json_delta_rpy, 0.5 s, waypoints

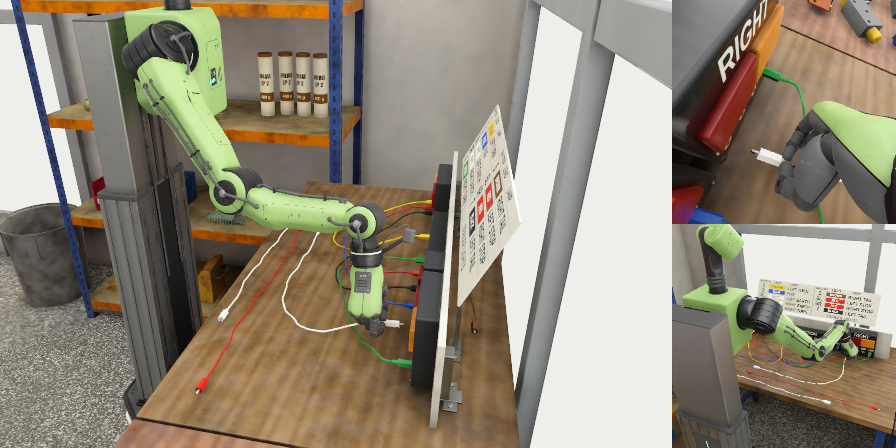R 602 -361 36, 23 35 -91, -12 -92 -38, 0, tips 16 39 107, 19 55 108, 7 45 63, -10 43 56. Base. Camera 697 -1257 697, -19 88 -44, 98 21 0

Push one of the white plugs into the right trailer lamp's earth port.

{"arm": {"position": {"x": 13.8, "y": -1.5, "z": -2.6}, "rotation": {"roll": 1.6, "pitch": 2.0, "yaw": 0.0}, "thumb": {"thumb_x": 1.9, "thumb_y": 6.6, "thumb_z": -3.5}, "index": {"index_x": 1.2, "index_y": -6.1, "index_z": -3.2}, "middle": {"middle_x": 0.0, "middle_y": -0.5, "middle_z": 0.4}, "ring": {"ring_x": 0.0, "ring_y": -0.8, "ring_z": 0.7}}, "base": {"forward": 0.1, "left": 0.0, "turn_left": 0.0}}
